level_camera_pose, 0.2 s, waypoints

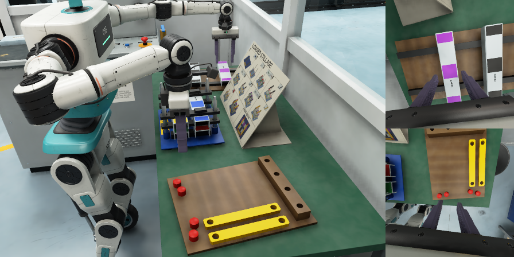R -47 502 705, 0 100 0, 4 0 -100, 41. L 141 609 1574, 0 100 0, -100 0 -2, 67. Base. Camera 1539, -2 55 84, 100 4 0
R488625426500600500504500400041 L535652644500600500400500498067 B500500500

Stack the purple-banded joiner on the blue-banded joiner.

R488625426500600500503500400041
